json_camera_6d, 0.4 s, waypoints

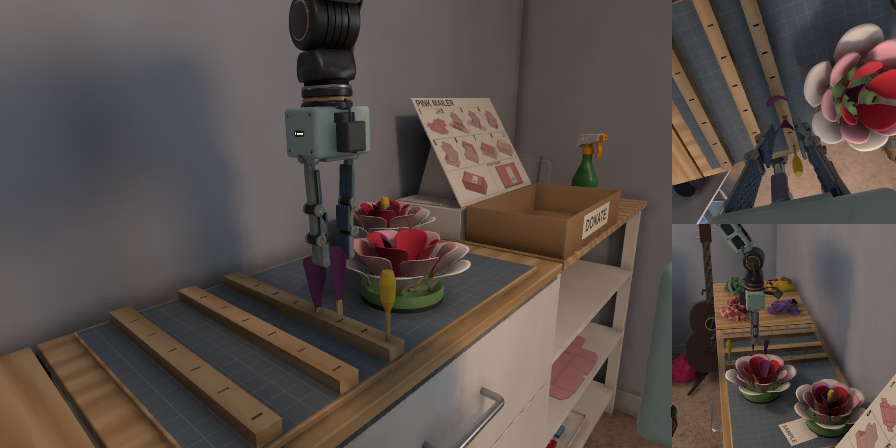R -4 30 590, 4 97 24, 73 -19 66, 33. Base. Camera 1108, -3 -97 -25
{"arm": {"position": [-0.004, 0.030, 0.590], "rotation": [-0.686, -0.151, 0.712, 0.726, -0.192, 0.660], "gripper": 0.033}, "base": [0.000, 0.000, 0.000]}

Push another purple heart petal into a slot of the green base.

{"arm": {"position": [0.004, -0.025, 0.585], "rotation": [-0.201, -0.233, 0.951, 0.979, -0.085, 0.186], "gripper": 0.032}, "base": [0.000, 0.000, 0.000]}
